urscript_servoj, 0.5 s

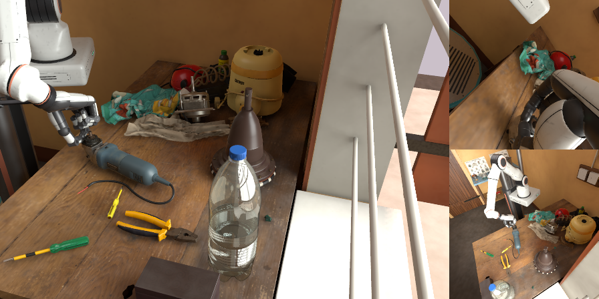R joints 85 36 108 7 82 158, 202 -404 826, 27 -9 -96, 36 93 1, 0, tips 25 56 154, 26 77 157, 10 64 90, -15 61 80, -31 60 73. Torso joints 534. Base. Camera 442 -1478 1511, 14 81 -56, 99 -15 3
servoj([1.4847, 0.6198, 1.8876, 0.1149, 1.4386, 2.7548])
rq_move(255)
set_thumb([0.025, 0.056, 0.154])
set_index([0.026, 0.077, 0.157])
set_middle([0.010, 0.064, 0.090])
set_ring([-0.015, 0.061, 0.080])
set_little([-0.031, 0.060, 0.073])
set_torso([0.534])
set_base([0.000, 0.000, 0.0000])

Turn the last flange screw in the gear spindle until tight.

servoj([1.4430, 0.6527, 1.8239, -0.0238, 1.5270, 2.6395])
set_thumb([0.024, 0.054, 0.154])
set_index([0.026, 0.079, 0.157])
set_middle([0.009, 0.063, 0.089])
set_ring([-0.015, 0.061, 0.079])
set_base([0.000, 0.000, -0.0001])
